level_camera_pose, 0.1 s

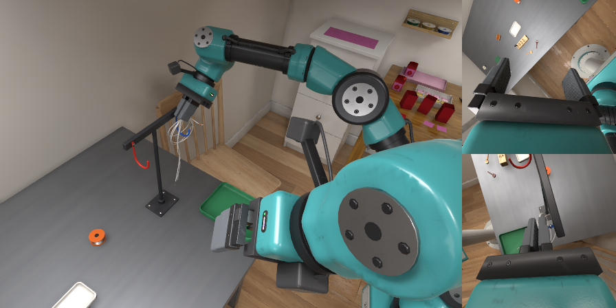R -87 520 690, -46 73 -51, -75 0 66, 4. L 64 313 186, -33 86 38, 94 35 2, 94. Camera 849, 6 69 72, 100 -9 0
R478630423454573449425500566004 L516578297467586538594535502094

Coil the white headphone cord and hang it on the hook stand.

R481632426448563442425499567006
